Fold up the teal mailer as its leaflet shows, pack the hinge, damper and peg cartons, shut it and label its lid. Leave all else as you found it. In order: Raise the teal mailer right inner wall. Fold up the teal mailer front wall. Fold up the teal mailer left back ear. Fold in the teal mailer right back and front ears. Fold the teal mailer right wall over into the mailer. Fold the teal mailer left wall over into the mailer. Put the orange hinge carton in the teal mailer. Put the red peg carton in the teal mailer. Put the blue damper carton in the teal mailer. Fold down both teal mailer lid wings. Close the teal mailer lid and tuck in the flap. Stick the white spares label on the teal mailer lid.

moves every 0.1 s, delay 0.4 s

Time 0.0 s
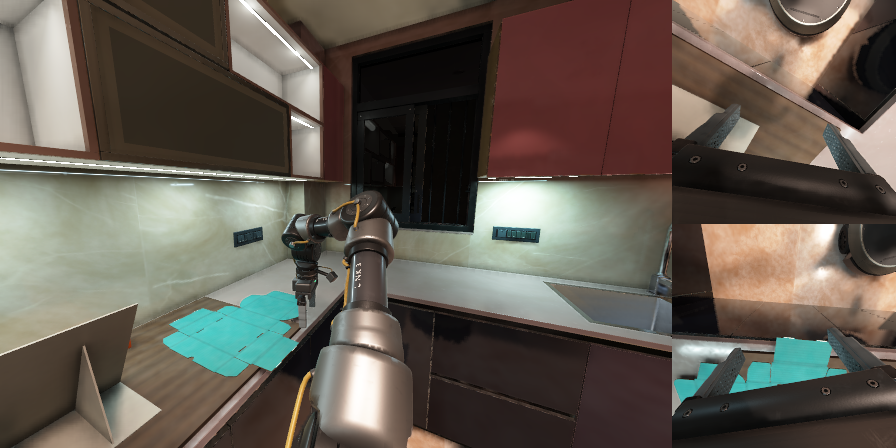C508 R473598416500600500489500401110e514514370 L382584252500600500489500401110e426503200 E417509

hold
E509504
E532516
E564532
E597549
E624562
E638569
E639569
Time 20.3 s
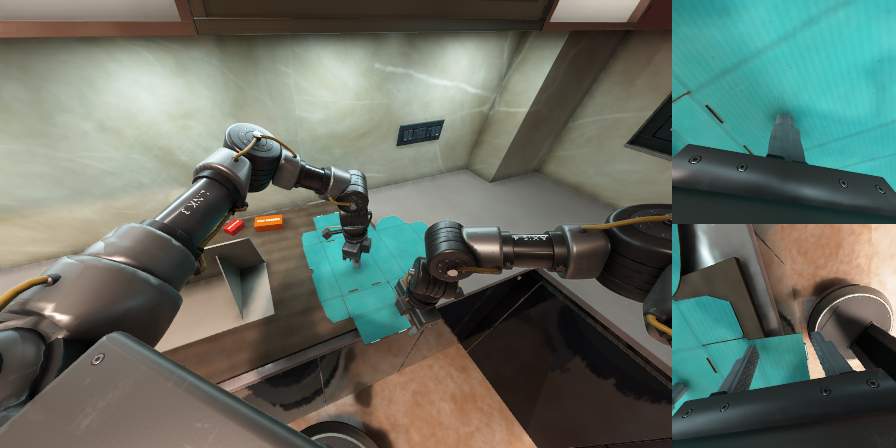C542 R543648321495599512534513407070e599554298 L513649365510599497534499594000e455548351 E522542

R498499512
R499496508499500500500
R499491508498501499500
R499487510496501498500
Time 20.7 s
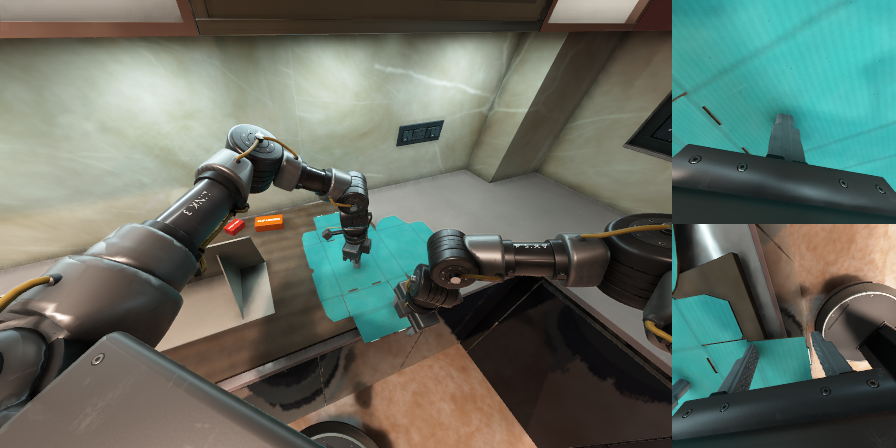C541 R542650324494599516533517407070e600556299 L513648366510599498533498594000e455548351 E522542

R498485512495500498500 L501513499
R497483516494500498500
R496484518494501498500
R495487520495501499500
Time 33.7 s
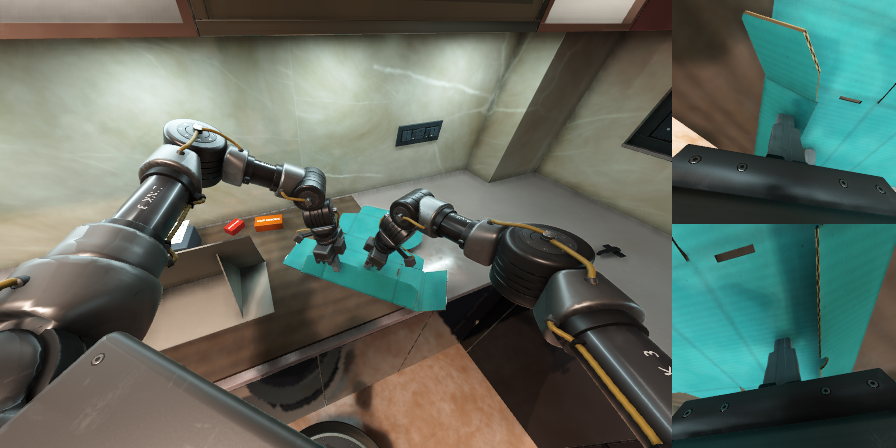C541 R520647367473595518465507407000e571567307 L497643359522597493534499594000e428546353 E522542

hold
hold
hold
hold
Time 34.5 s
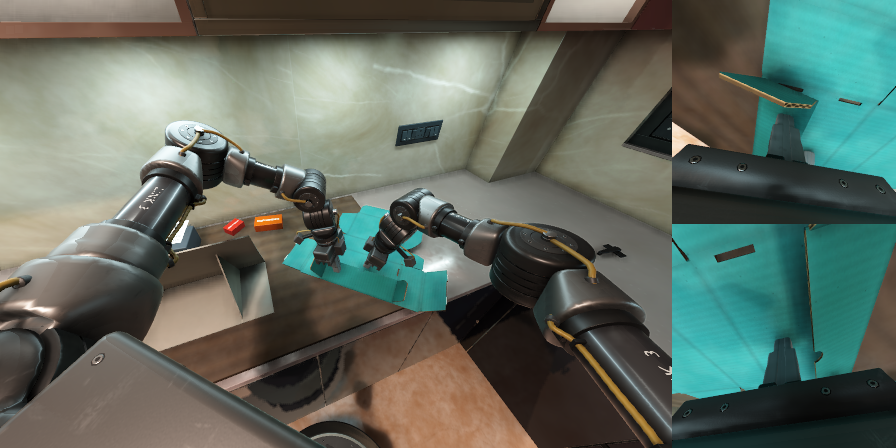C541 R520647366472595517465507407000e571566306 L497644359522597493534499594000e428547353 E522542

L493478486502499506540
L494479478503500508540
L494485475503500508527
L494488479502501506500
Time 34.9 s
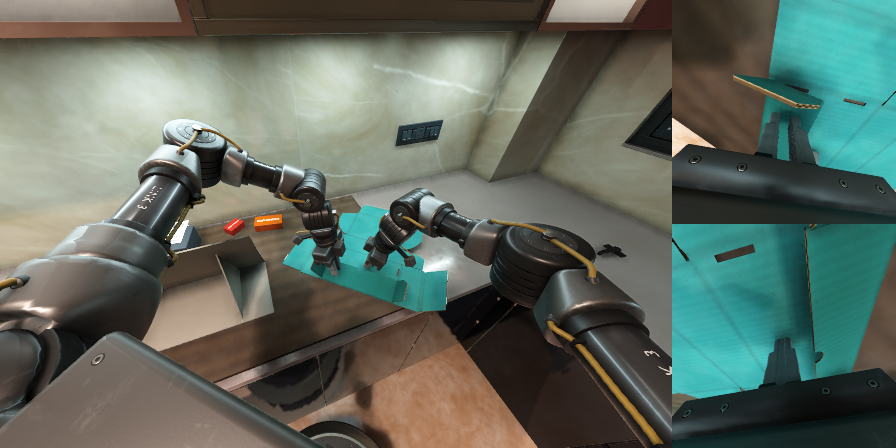C541 R520647366473595517465506407000e571566306 L495641356520598493535500594029e428544353 E522542

L494477496499503498500e488481496
L494465516497508491500e467479493
L494474538500523492500e476484494
L495496552505539497500e501493498
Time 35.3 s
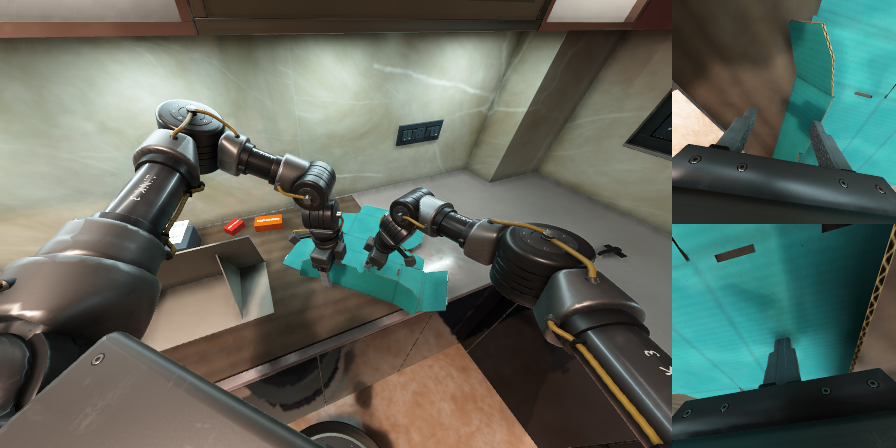C541 R520647366472595517465506407000e571566306 L493633346510599497534499594070e431537352 E522542

L497510560508548501500e519499502
L499514561508551502500e527498502
L497515560508551502500e529505503
L496514559508550502500e530514504
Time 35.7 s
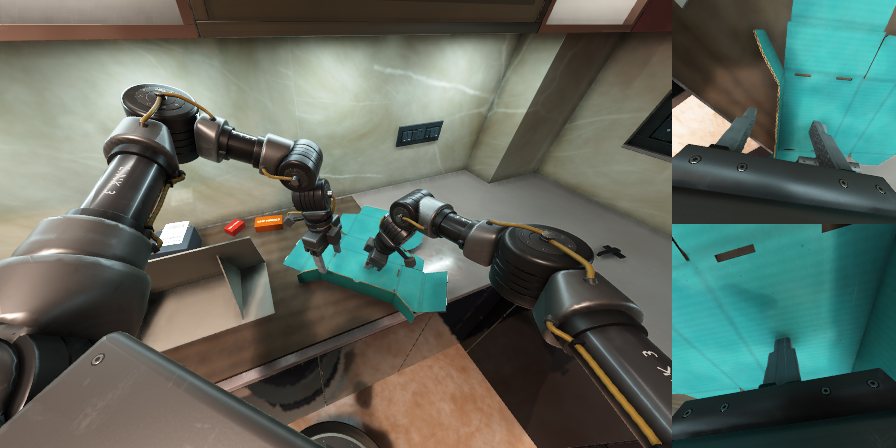C541 R521648366473595517465506407000e572567306 L492624354517598495554495584070e424531350 E522542

L496515559507549502500e533523505
L496518555506547502500e536524503
L497528541504535502500e532529502
L498536526503522502500e523535502
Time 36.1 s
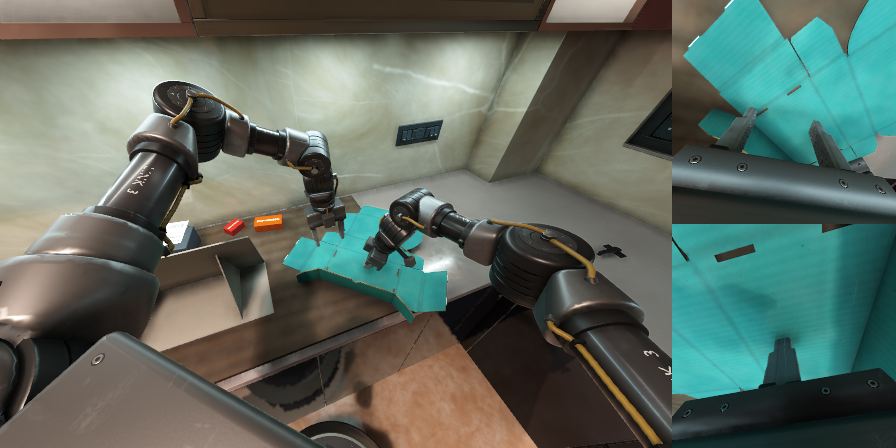C541 R520648366472595517465506407000e571566306 L490627377511599496596491528070e433531351 E522542

L498537514502510501500
L499531507501503500500
L499520504
hold
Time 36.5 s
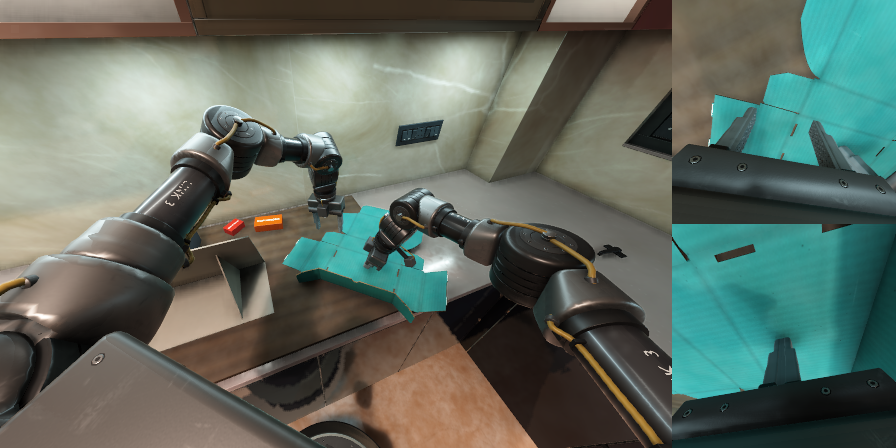C541 R520648366472595517465506407000e571566306 L489635395506600497595493471070e446541352 E522542

hold
hold
hold
hold
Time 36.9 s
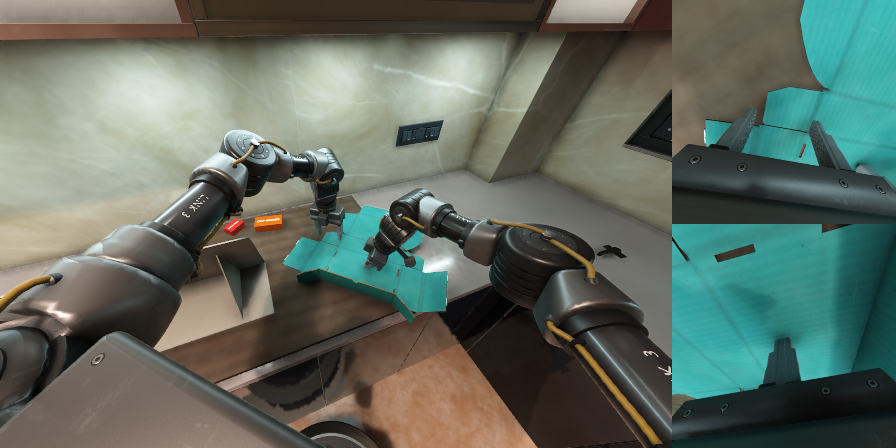C541 R520648366473595516465506407000e571567306 L489645397506600499594494466070e450551353 E522542

L499504504
L499505506
hold
L499505504
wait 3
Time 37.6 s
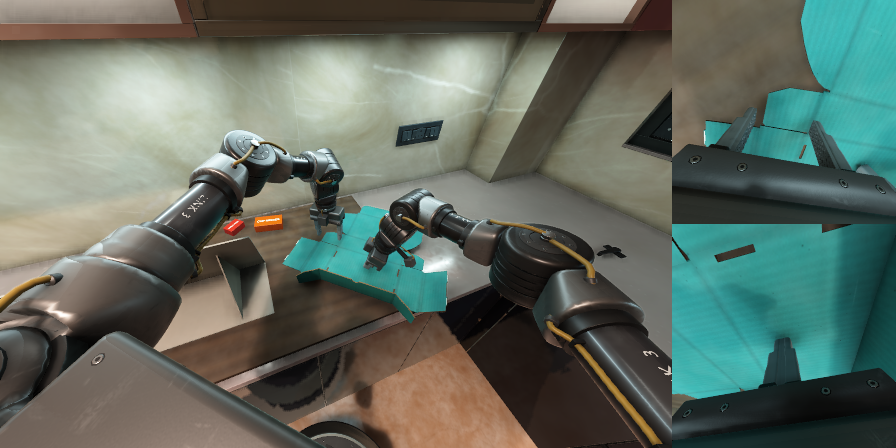C541 R520648366473595517465506407000e571567306 L489645398506600499594494466070e451551353 E522542

R492515502501500501500 L499506504
R491515502502500501500 L500510505
R492515502503500500500 L501513505499501500500
R492515502503499500500 L502512505
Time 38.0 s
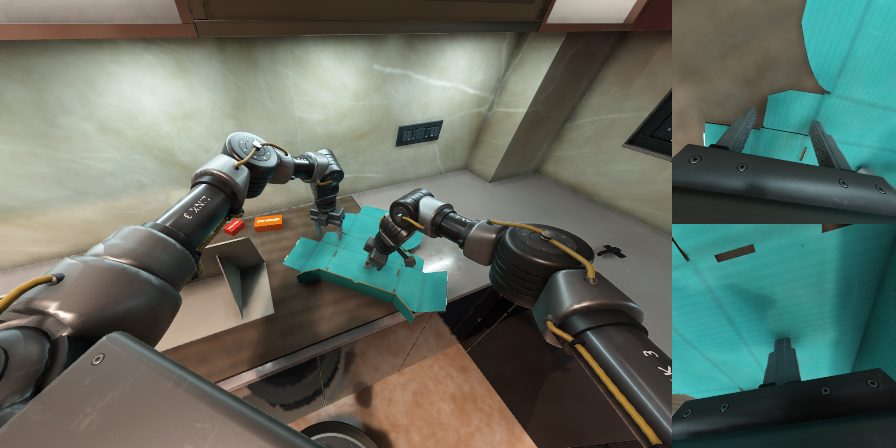C541 R520648366473595517465506407000e571567306 L489646398506600499594494466070e451552353 E522542

R492515502503499500500 L504509502
R492515502503500501500 L506506500
R492515502503500501500 L509506499
R491515502503499501500 L511506498
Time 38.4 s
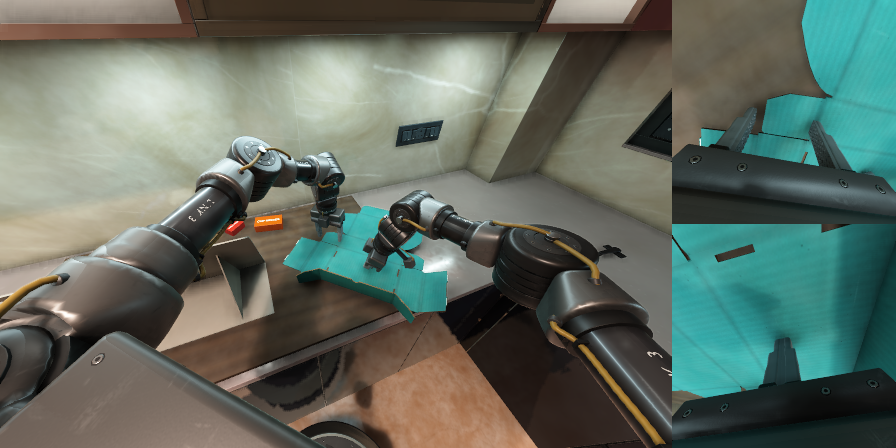C541 R520648366475595521465511407000e573567306 L489649399506600498594494465070e454554352 E522542

R491515502503499501500 L509503499
R491515502502499501500 L506500500
R491515502502500501500 L506495500
R491515502503500501500 L507491500
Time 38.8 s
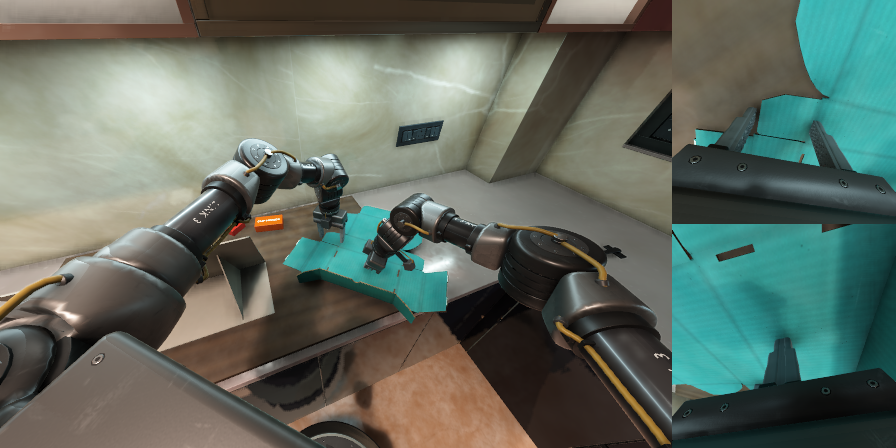C541 R521648366477594525464516408000e575567305 L491649398504600499594496465071e456555352 E522542

L509488499
L511486498
L514485497
L514487497
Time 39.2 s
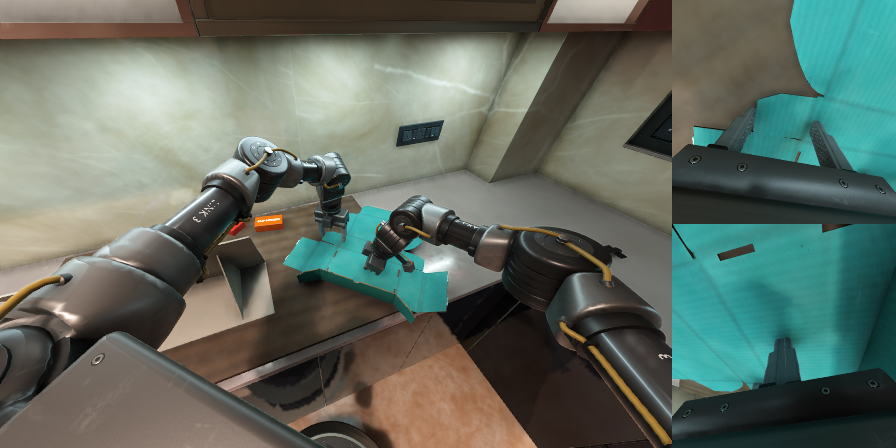C541 R521648366479593530465521409000e577567305 L492646398504600499594496465072e456553352 E522542

L504497501
L491512506
R492515502 L483523510
L484527509
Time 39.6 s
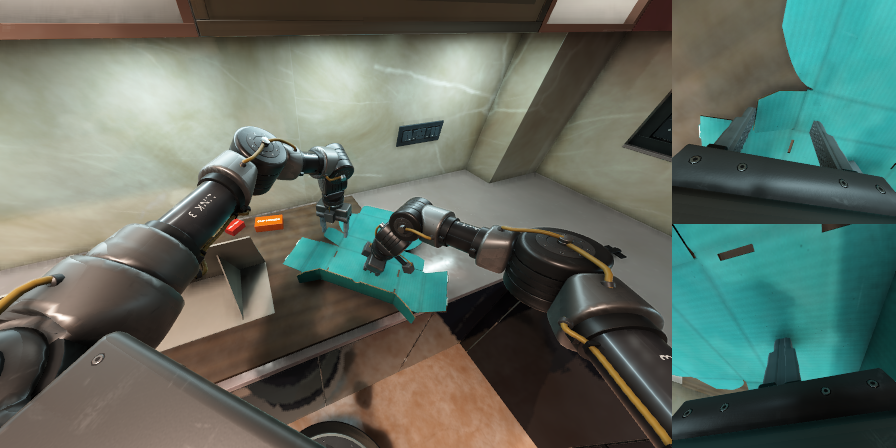C541 R521648366479593531465522409000e577568305 L494640397504600499594496466072e456549352 E522542

L494523505500500500500
L502518501
R492515502 L508510500500500501500
L508505499
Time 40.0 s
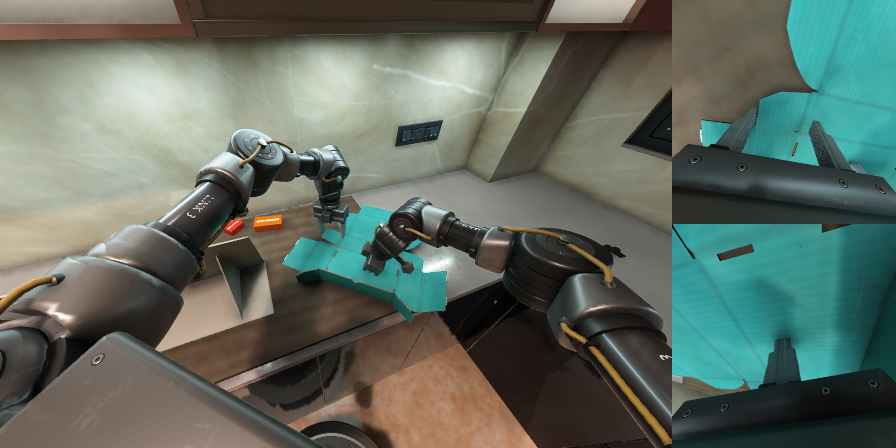C541 R520648366479593531465522409000e577568305 L491644398505600498593495465070e454550352 E522542

R492515502 L508500500500500500500
L507495500500500500500
L508491499500500501500
L510489498
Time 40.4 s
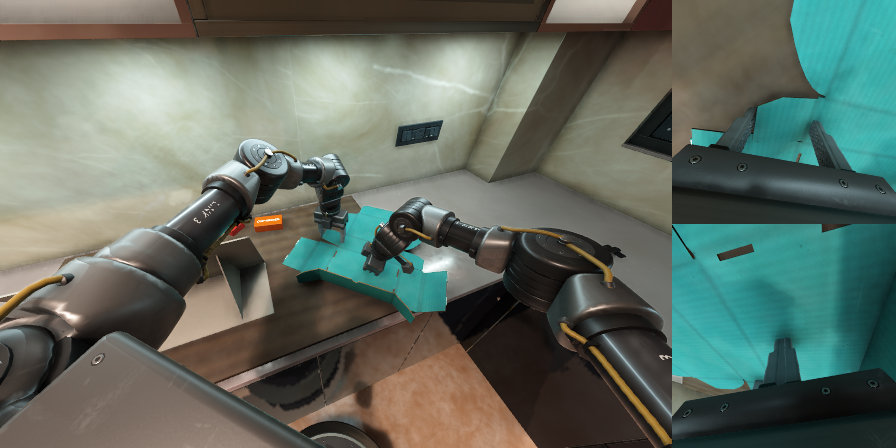C541 R520648366479593531465522409000e577568305 L492649398504600499594496465071e456555352 E522542

L513488497500501501500
L515488497500501501500
L515490502
L512490508
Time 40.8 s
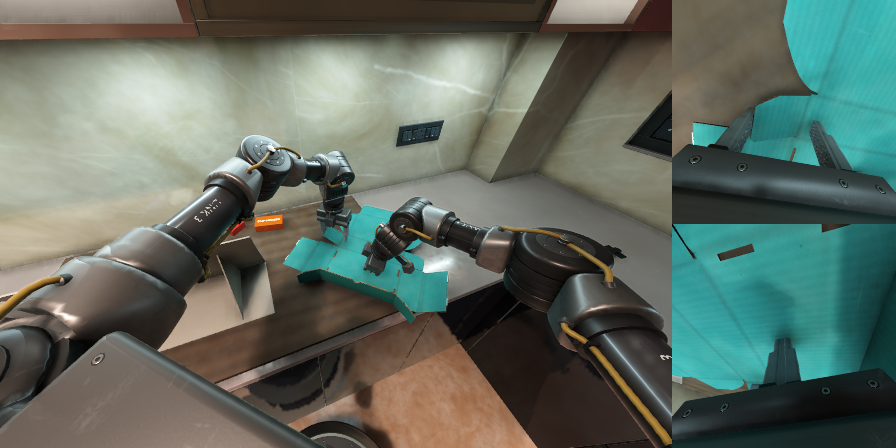C541 R521648366479593530465522409000e577568305 L494645397502600500594498465072e458553352 E522542

L507495509
hold
hold
hold
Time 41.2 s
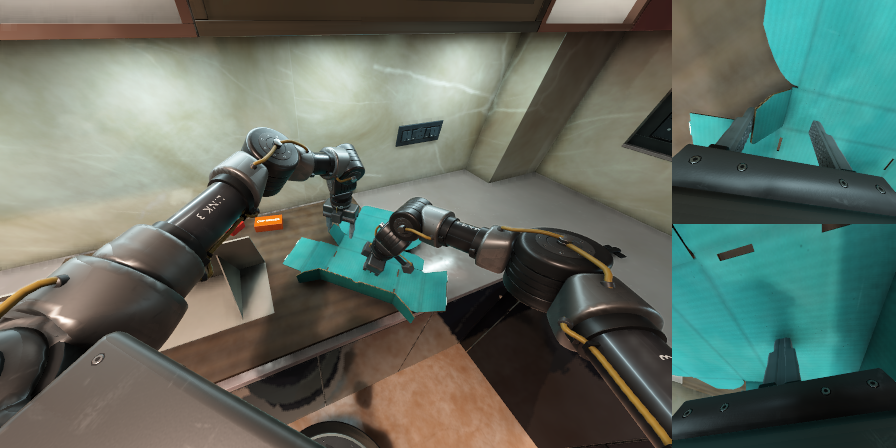C541 R520648366479593531465522409000e577568305 L499640396500600501594500465071e462549351 E522542

hold
L499503503500500500460
L499503503500500500460
L499503503499500500460
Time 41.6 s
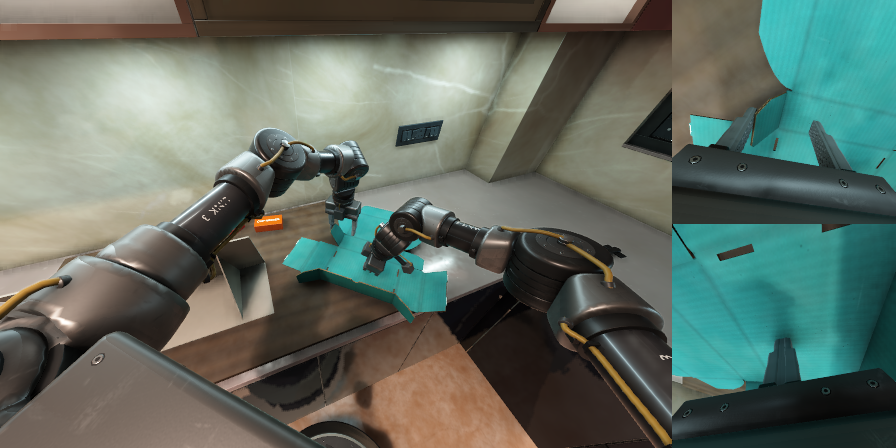C541 R520648366479593531465522409000e577568305 L501638397500600500594500465070e465549350 E522542

L499503503499500500460
L499503503499500500460
L499503503500500500468
hold
hold
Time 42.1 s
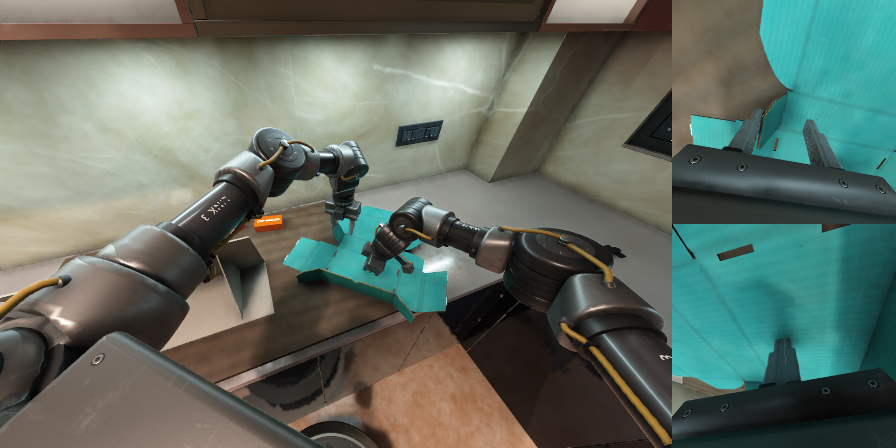C541 R520648366479593531465522409000e577568305 L500638397500600501594500465046e465549350 E522542

hold
hold
hold
hold
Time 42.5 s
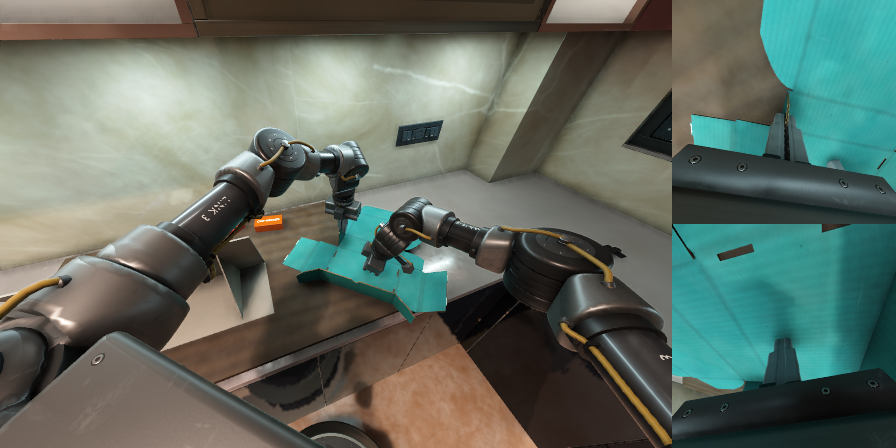C541 R520648366479593531464522409000e577568305 L500638397500600501594500465002e465549350 E522542

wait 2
L499503502500500499500
L497502500505500497500
L496499496510500495500
L495498493514500494500
L494498491514500493500
L494498490513500493500
L494499489513500494500
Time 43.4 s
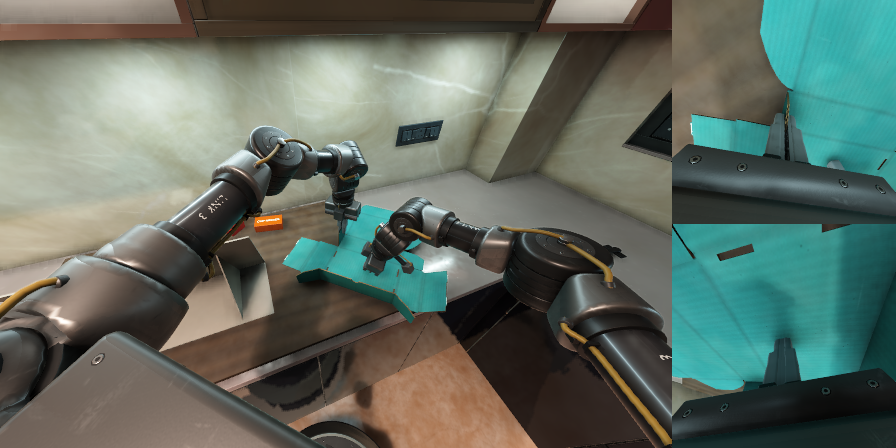C541 R520648366479593531464522409000e577568305 L500638397501600504594501465002e461547350 E522542

L493500487513500494500
L493502485513501494500
L492504484511501495500
L492506482508501496500
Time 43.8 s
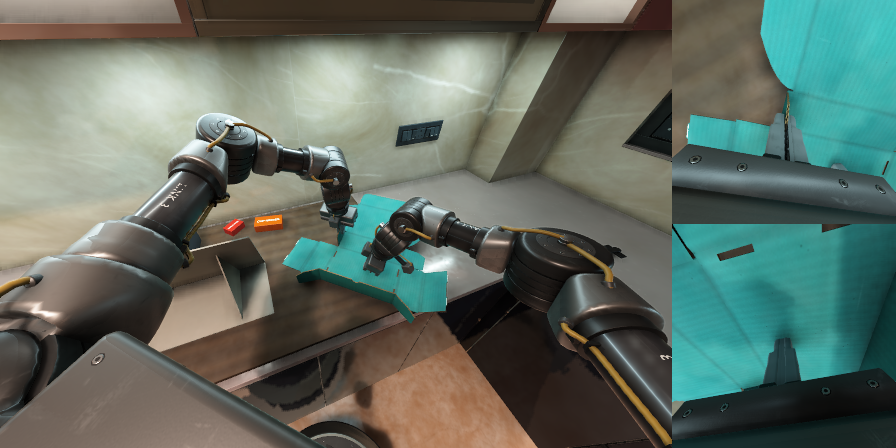C541 R520648366479593530465522409000e577568305 L499636394510595528594501465002e441543353 E522542

L492510480502501498500
L492513479e496502500
L492517479
L492520480
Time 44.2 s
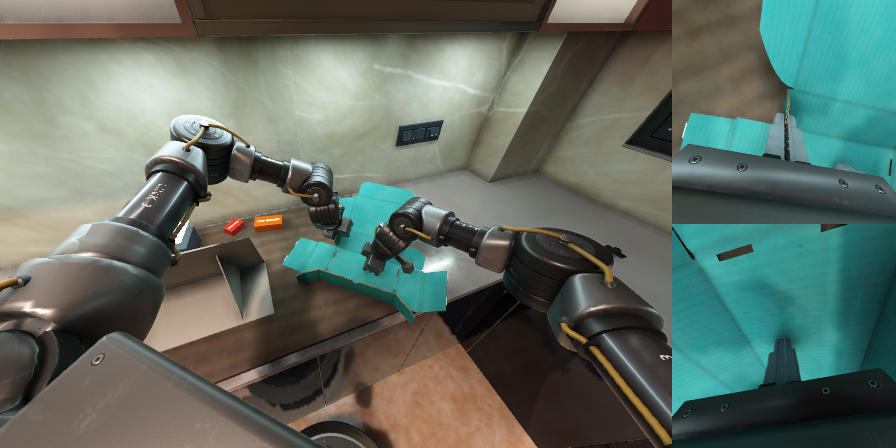C541 R520648366479593530465521409000e577567305 L497634389517585550594501466003e431544352 E522542

L493524482
L494526486
L496528491
L498527497
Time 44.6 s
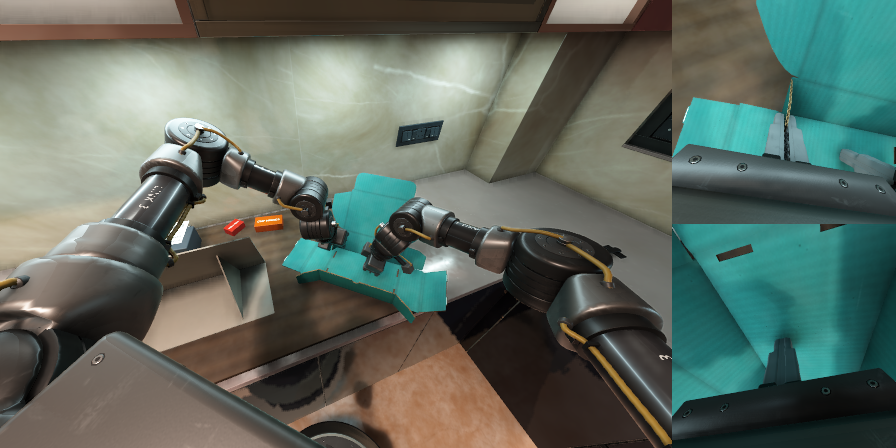C541 R520648366479593530465521409000e577568305 L494637381519582554594500466003e428546353 E522542

R493515503499499502500 L500522501
hold
hold
R493503502
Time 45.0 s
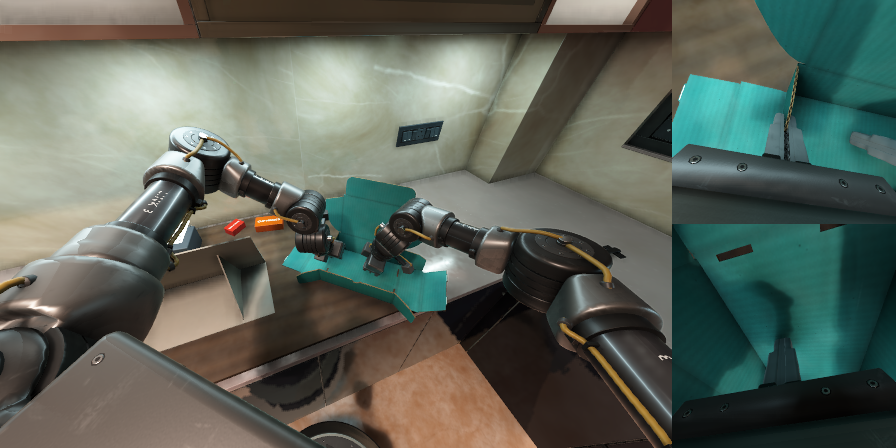C541 R520648366479593531465522409000e577568305 L492643376519582554594500466003e428550353 E522542

R496491501498498502500
R510484493497498502500
R529482485497500502500e539484492
R540486478496500502500
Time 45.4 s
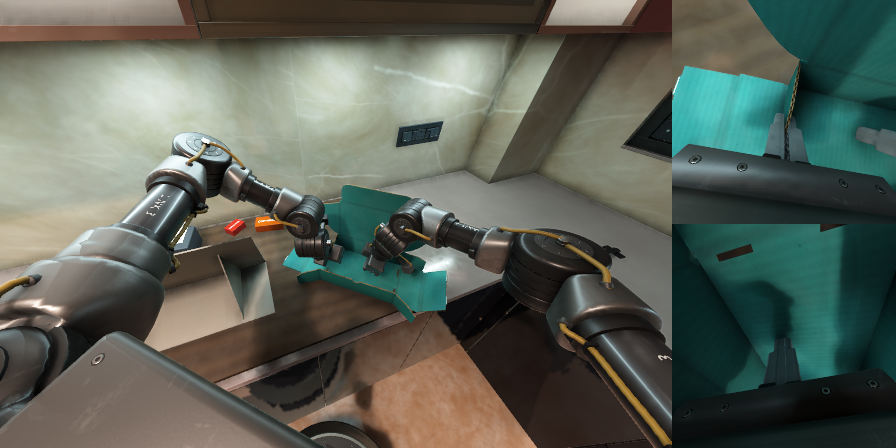C541 R520648367479593531465522409000e577568306 L492645375519582553594500466002e428552354 E522542

R542489477496500501500
R538491479496500501500
R532493483497500501500
R520497491
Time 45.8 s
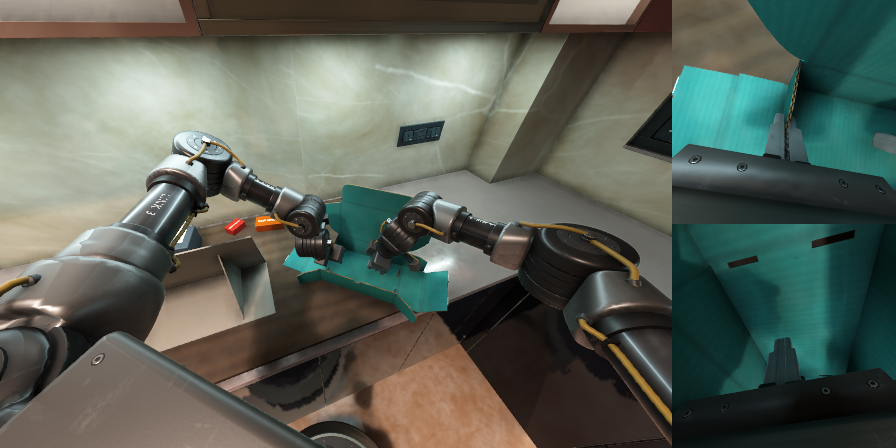C541 R525642362477593528466519408000e585564304 L493644374520583553594500465002e429551353 E522542

R508500499498500500500
hold
hold
hold
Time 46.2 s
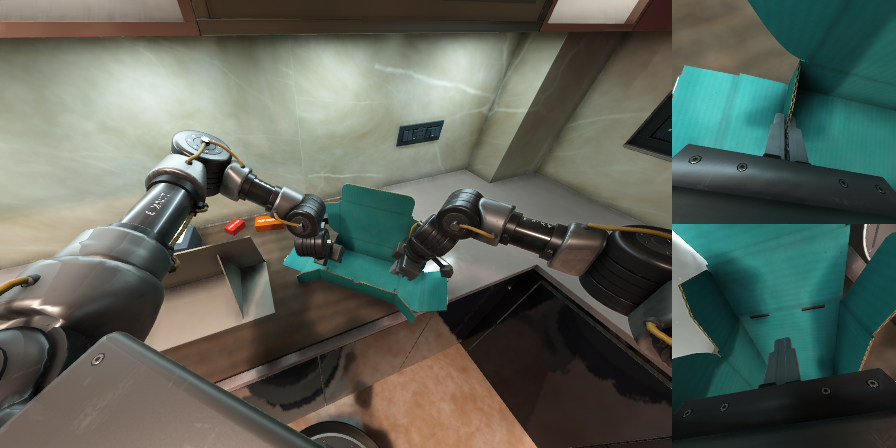C541 R540637353476594525465515407000e602560298 L492644375519583553594500465002e429551353 E522542

hold
hold
R501504505
R502506506
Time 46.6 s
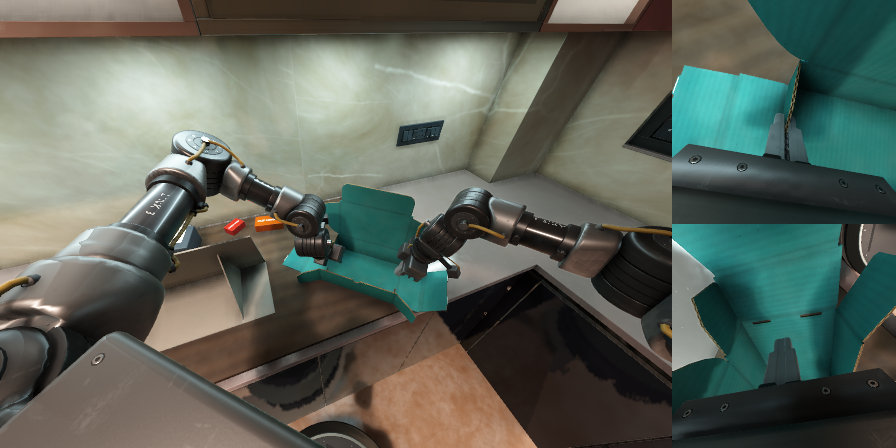C541 R541636352476594523465514407000e603560297 L492644375519583553594500465002e429551353 E522542

hold
R502504504
hold
hold
R512494499501499503540
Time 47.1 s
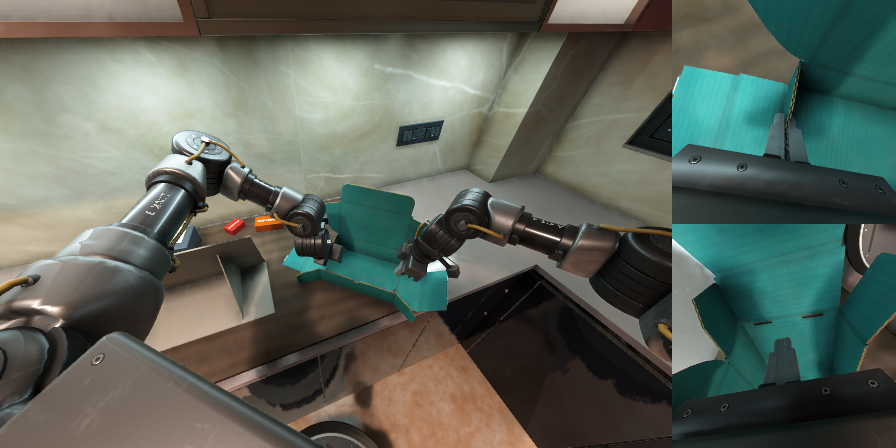C541 R542637352476594523466514407000e603560298 L492644375519583553594500465002e429551353 E522542

R525485495502499506540
R534480496502499507540
R537482501502499507540
R536491515502499506540
R533502526501499505540
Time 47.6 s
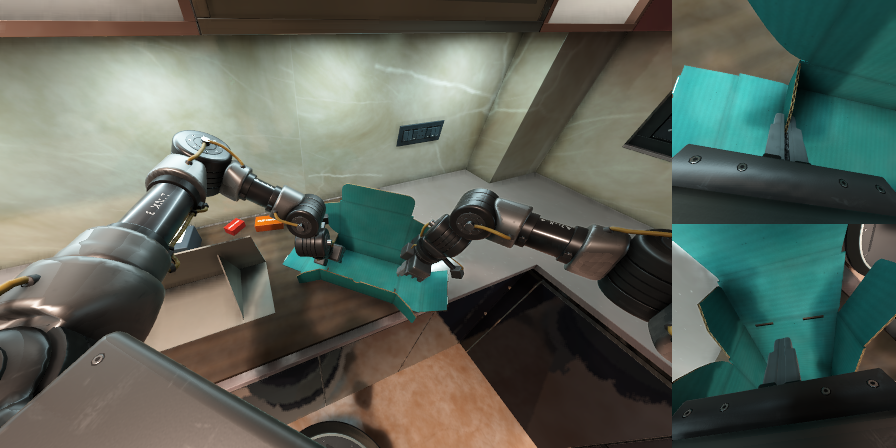C541 R545635351474593524466514407000e606560296 L493644374520583553594500465002e429551353 E522542

R522520525501500504540e500510500
R508535514501500503529e498517500
R495539499500500500500e498522498
R488533487499500497500e498519499
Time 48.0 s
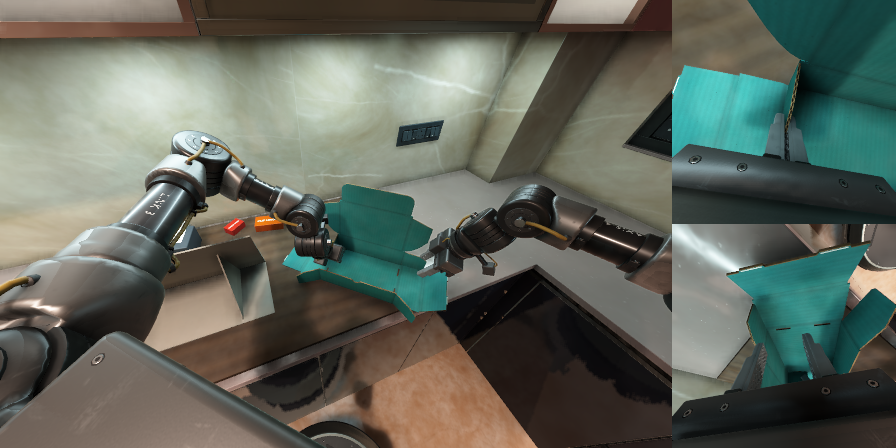C541 R559628353465590527466514407055e619558288 L492644375519583553594500465002e429551353 E522542

R481521481497501492500e492507505
R477513480494502488500
R474508489493503484500
R473507499492503483500
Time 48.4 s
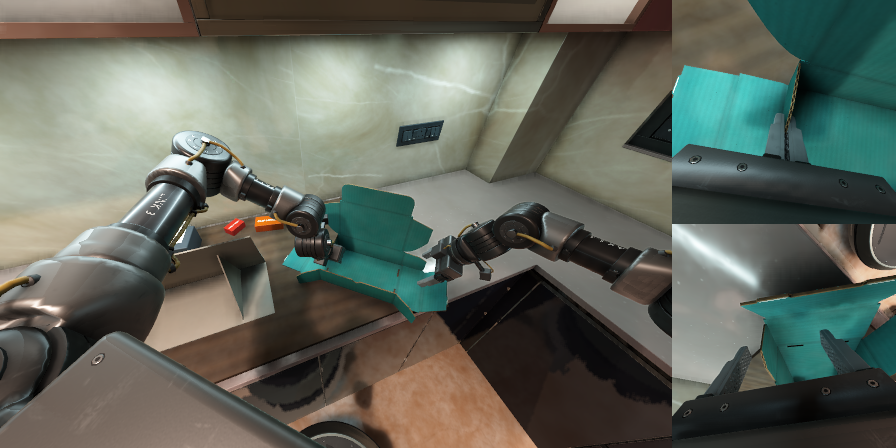C541 R561640356463589527466514407091e619564287 L492644375519583553594500465002e429551353 E522542

R472505510492502482500
R473501516492502482500
R479488514494502486500e439471524
R483473508497500492500e460460513 Le500507499
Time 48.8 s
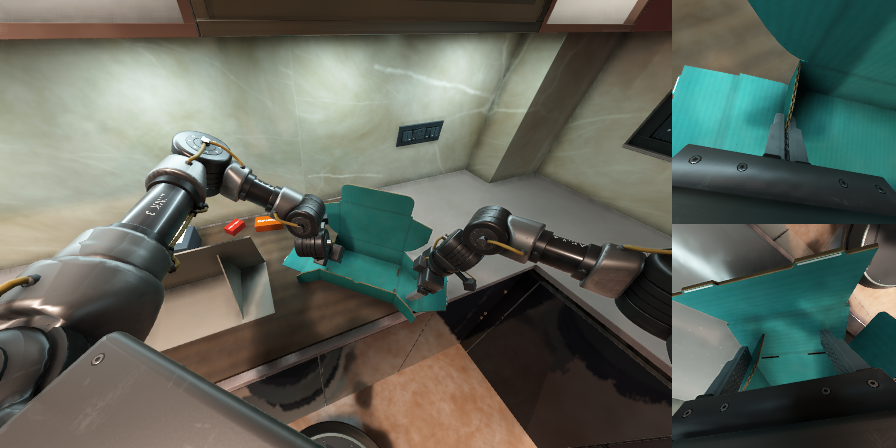C541 R552645348480595522465514407092e611565292 L492644375519583553594500465002e429551353 E522542

R494462500499499496500e482450504 L501513503
R502459492e500445496
R508471479500500501500e518456490
R511488467500500503500e532478487
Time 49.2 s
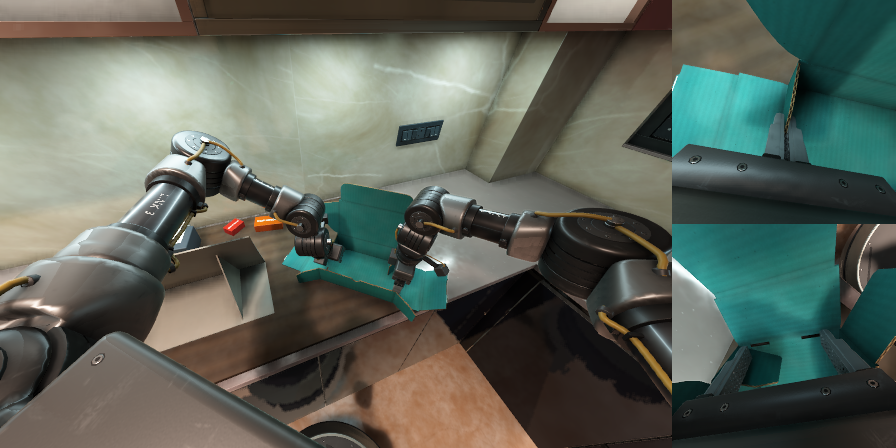C541 R542642351502599514465514407091e586557304 L492644375520583552594499466003e428551352 E522542

R511498460500499504500e538494486
R511503460500499504500e536499486
R509514467500499503500
R507526476500500502500
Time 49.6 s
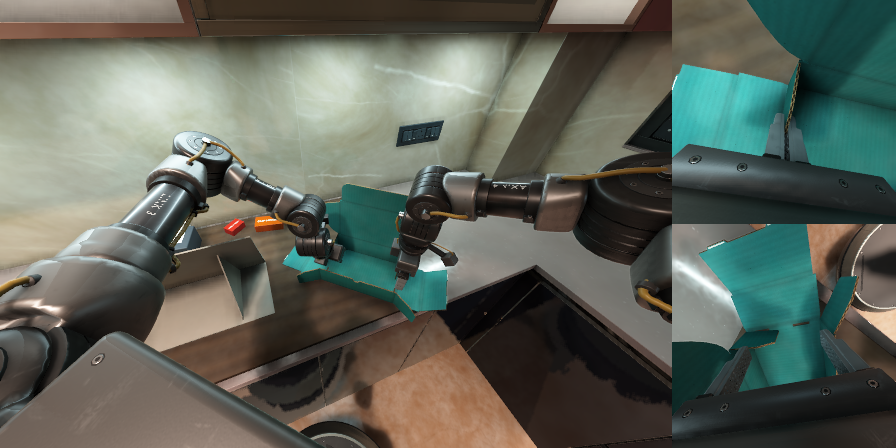C541 R543628345504599514465515407091e584538303 L493645375519583553594500466002e429551353 E522542

R504538490
R504543501499500501500e506536501
R509533518500500502500e507531499
R516518533501500502500e508516497
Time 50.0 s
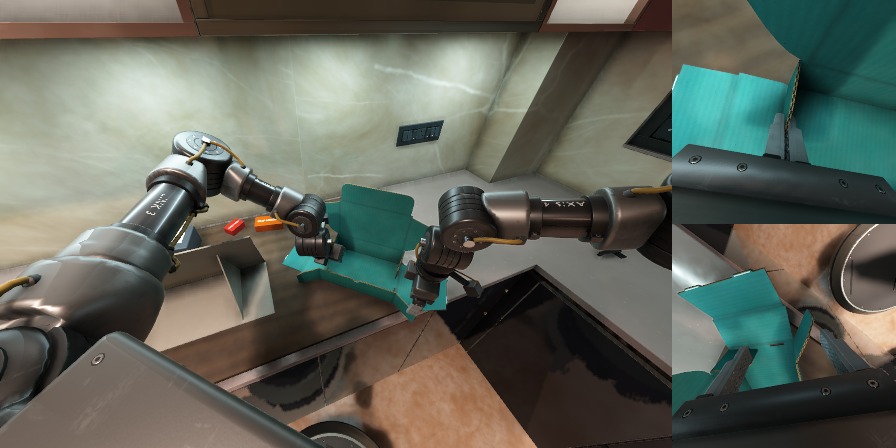C541 R547633328499599516466515407091e600539298 L492645375519583553594500466002e429551353 E522542

R516507543501499502500
R511503546
R494501541499500498500
R479501534498501494500
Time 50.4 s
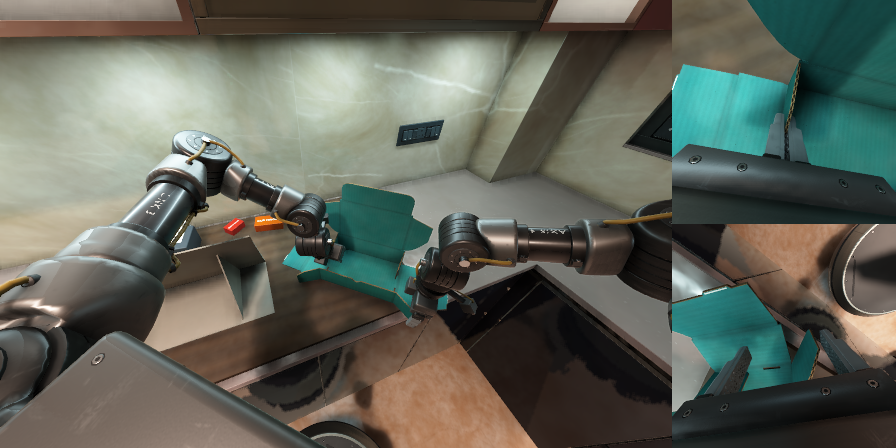C541 R551645333497599516465514407092e602551298 L492644375519583553594500466002e429551353 E522542

R467502526498502493500
R462501521498502494500
R466502515
R470502513
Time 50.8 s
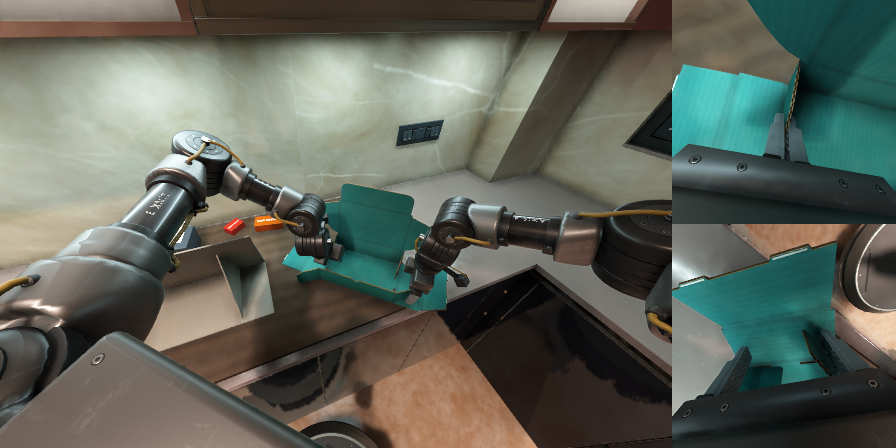C541 R551645347498599515466514407091e597551300 L492644375519583553594500466002e428551353 E522542

R484502508
R495499504e494493502
R506484501e506479499
R511467499e512470497
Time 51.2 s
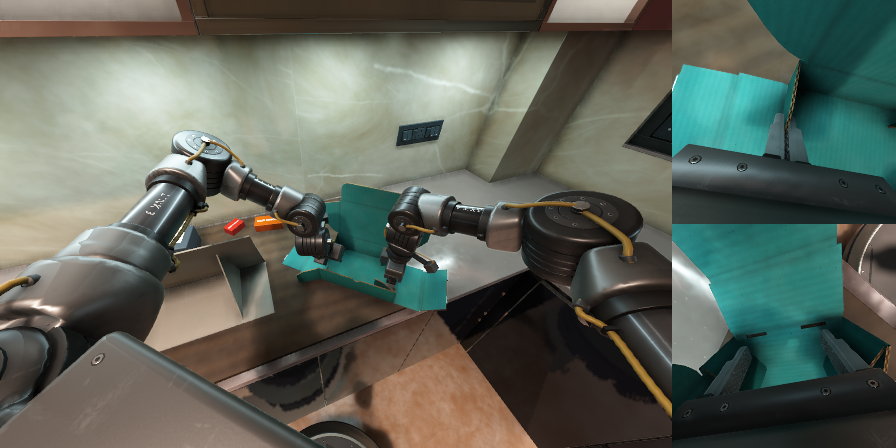C541 R537645354505599513465514407091e573553306 L493644375519583553594500466002e429551353 E522542

R509457495497500501500e515468495
R502458487494500502500e511468494
R492474472491500504500e510472494
R486497458489500504500e510488496
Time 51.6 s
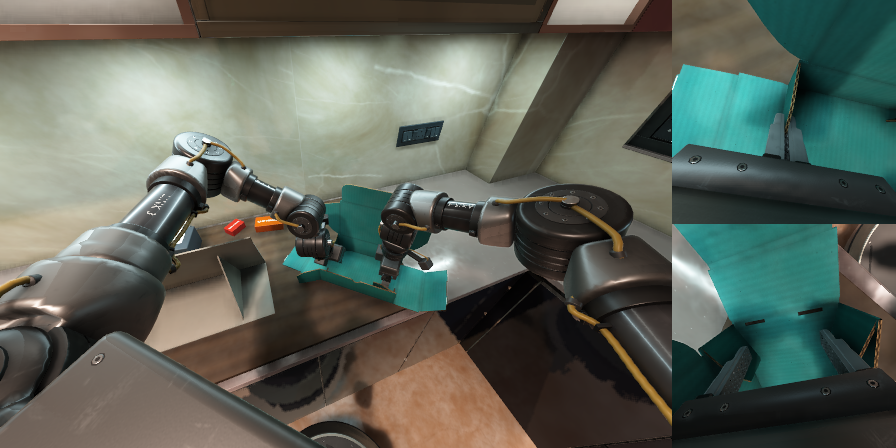C541 R536641354505599513465514407091e572551307 L493646375519583553594500466002e429552352 E522542

R490525467492500503500e507510500
R498540488496500501500
R506534510
R510516522
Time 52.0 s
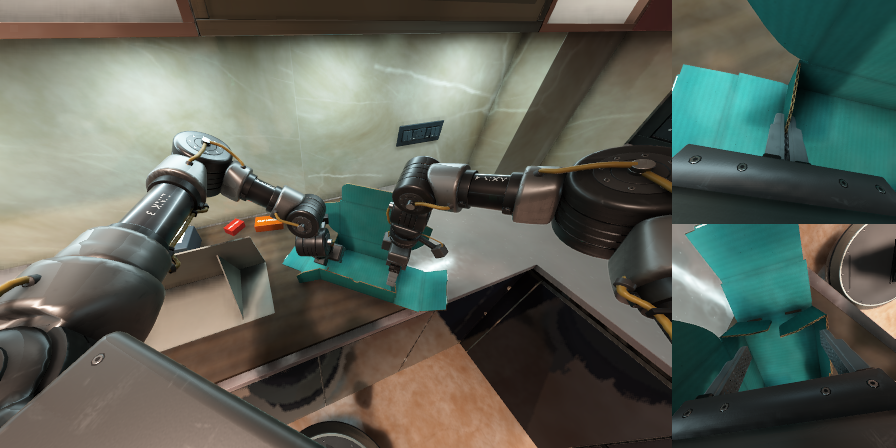C541 R536627345501600505465505406091e577537305 L493645375519583553594500466002e429551353 E522542

R510504522
R509501515
R507496507
R505489500
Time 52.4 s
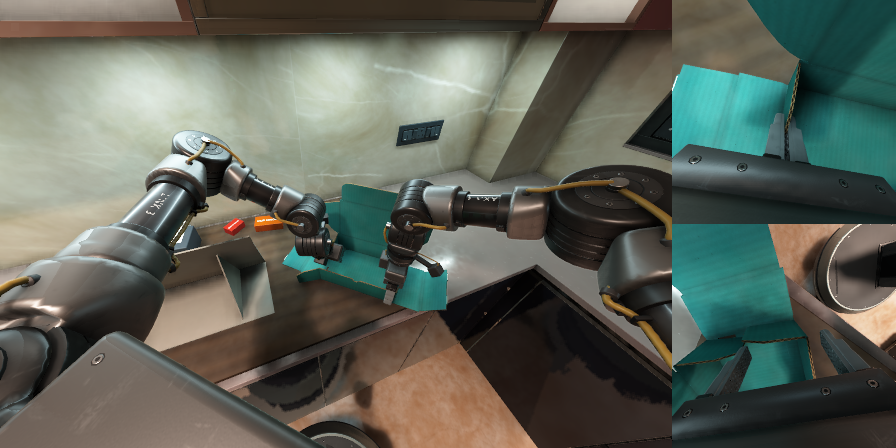C541 R535638341500600500465500406090e578543305 L492644375519583553594500466002e429551352 E522542

R509474498503500500500
R519463498506499500500
R539472498507498501500
R554491497507494502500e557488477
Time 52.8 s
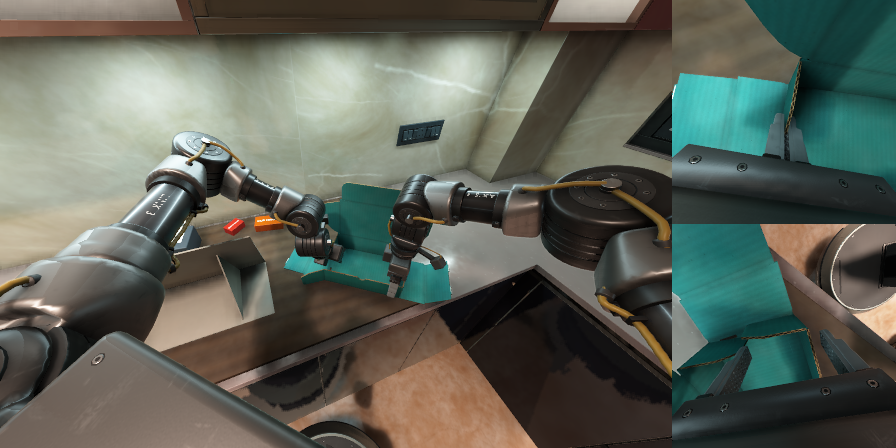C541 R538636344500600500465500406091e578542305 L492645375519583553594500466002e429551352 E522542

R555505495503479501500e551498478
R548509494500463498500
R539512493498454495500
R535512493497451495500
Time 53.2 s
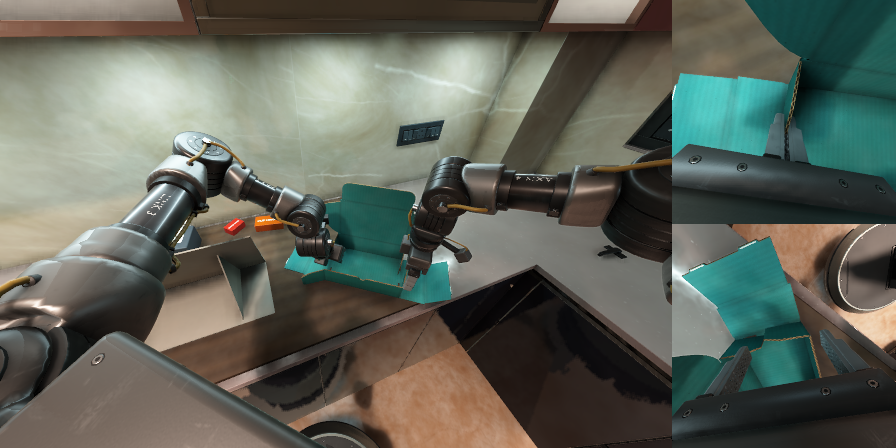C541 R549625343499600508467508406091e590534301 L493645375519583553594500466002e429552352 E522542

R534512493497450495500
R534512493497451496500e509494493
R534512493497452497500e508493493
R532512494496455498500e511502493
